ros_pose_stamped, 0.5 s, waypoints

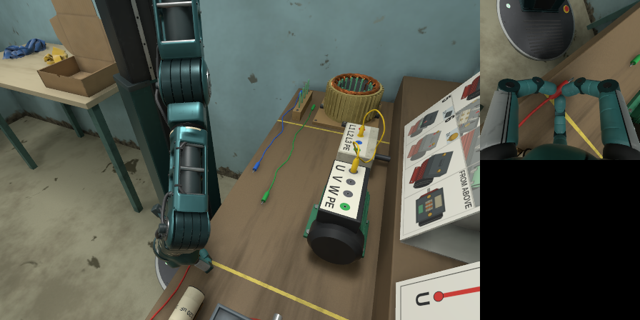R 270 -169 764, -19 45 -87, 62 74 25, 12, tips 0 -15 135, 11 6 133, -13 7 135. Base. Camera 627 -317 1355, -59 47 -65, 65 76 -5
pose: {position: {x: 0.2702, y: -0.1695, z: 0.7636}, orientation: {x: -0.302, y: -0.919, z: -0.192, w: 0.166}}
gripper: {position: 0.0117}
thumb: {thumb_x: 0.0000, thumb_y: -0.0152, thumb_z: 0.1351}
index: {index_x: 0.0106, index_y: 0.0061, index_z: 0.1332}
middle: {middle_x: -0.0129, middle_y: 0.0075, middle_z: 0.1349}
base: {forward: 0.0000, left: 0.0000, turn_left: 0.000}

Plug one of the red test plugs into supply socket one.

pose: {position: {x: 0.2609, y: -0.1561, z: 0.7862}, orientation: {x: -0.303, y: -0.921, z: -0.186, w: 0.161}}
gripper: {position: 0.0000}
thumb: {thumb_x: 0.0000, thumb_y: -0.0102, thumb_z: 0.1321}
index: {index_x: 0.0090, index_y: 0.0052, index_z: 0.1341}
middle: {middle_x: -0.0065, middle_y: 0.0027, middle_z: 0.1315}
